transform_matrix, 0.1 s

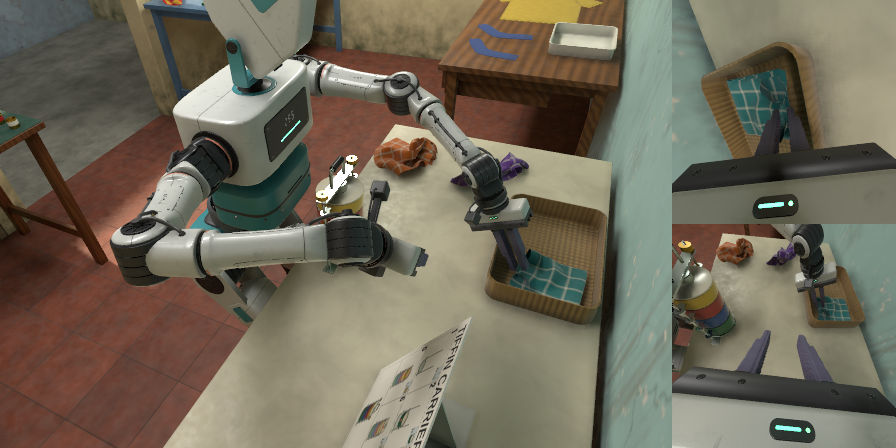R 506 -237 228, 14 69 -71, 98 -20 0, 50. L 711 5 32, 48 -7 -88, -87 13 -48, 15. Base. Camera 661 -837 855, -33 67 -66, 92 39 -6
right matrix: 0.139 0.980 0.141 0.506 0.695 -0.198 0.691 -0.237 0.706 0.002 -0.709 0.228; gripper: 0.050
left matrix: -0.144 -0.868 0.475 0.711 -0.990 0.128 -0.066 0.005 -0.003 -0.480 -0.877 0.032; gripper: 0.015
base: 0.000 0.000 0.000

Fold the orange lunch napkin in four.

left matrix: -0.144 -0.893 0.426 0.703 -0.990 0.132 -0.057 0.008 -0.005 -0.430 -0.903 0.037
